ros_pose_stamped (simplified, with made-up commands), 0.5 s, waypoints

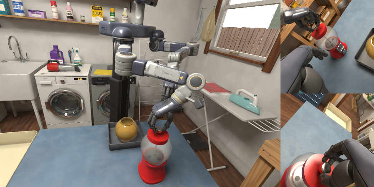R 532 -443 1089, 0 0 -100, -74 -67 0, 24, tips 13 26 124, 24 66 125, 5 66 125, -10 43 56, -22 42 51. L 430 -200 1111, 0 0 -100, -38 93 0, 96, tips 15 13 123, 24 -106 124, 6 -106 125, -10 -40 66, -21 -39 60. Base. Camera 715 -890 1468, -50 75 -43, 81 58 9
right_pose: {position: {x: 0.5324, y: -0.4431, z: 1.0890}, orientation: {x: 0.914, y: -0.406, z: 0.003, w: 0.001}}
right_gripper: {position: 0.0242}
right_thumb: {thumb_x: 0.0131, thumb_y: 0.0263, thumb_z: 0.1241}
right_index: {index_x: 0.0239, index_y: 0.0656, index_z: 0.1251}
right_middle: {middle_x: 0.0051, middle_y: 0.0655, middle_z: 0.1250}
right_ring: {ring_x: -0.0105, ring_y: 0.0431, ring_z: 0.0560}
right_little: {little_x: -0.0221, little_y: 0.0420, little_z: 0.0508}
left_pose: {position: {x: 0.4296, y: -0.2001, z: 1.1108}, orientation: {x: 0.192, y: -0.981, z: 0.000, w: 0.002}}
left_gripper: {position: 0.0960}
left_thumb: {thumb_x: 0.0153, thumb_y: 0.0125, thumb_z: 0.1226}
left_index: {index_x: 0.0237, index_y: -0.1056, index_z: 0.1239}
left_middle: {middle_x: 0.0060, middle_y: -0.1064, middle_z: 0.1252}
left_ring: {ring_x: -0.0098, ring_y: -0.0404, ring_z: 0.0658}
left_little: {little_x: -0.0210, little_y: -0.0391, little_z: 0.0597}
base: {forward: 0.0000, left: 0.0000, turn_left: 0.000}

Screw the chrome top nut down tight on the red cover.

right_pose: {position: {x: 0.5337, y: -0.4439, z: 1.0879}, orientation: {x: 0.991, y: -0.130, z: 0.000, w: 0.001}}
right_gripper: {position: 0.0353}
right_thumb: {thumb_x: 0.0142, thumb_y: 0.0216, thumb_z: 0.1241}
right_index: {index_x: 0.0239, index_y: 0.0713, index_z: 0.1251}
right_middle: {middle_x: 0.0056, middle_y: 0.0710, middle_z: 0.1251}
right_ring: {ring_x: -0.0105, ring_y: 0.0415, ring_z: 0.0605}
right_little: {little_x: -0.0217, little_y: 0.0399, little_z: 0.0554}
left_pose: {position: {x: 0.4301, y: -0.2009, z: 1.1102}, orientation: {x: 0.192, y: -0.981, z: 0.000, w: 0.002}}
left_thumb: {thumb_x: 0.0153, thumb_y: 0.0128, thumb_z: 0.1228}
left_middle: {middle_x: 0.0059, middle_y: -0.1070, middle_z: 0.1251}
left_ring: {ring_x: -0.0099, ring_y: -0.0403, ring_z: 0.0657}
left_little: {little_x: -0.0216, little_y: -0.0392, little_z: 0.0591}
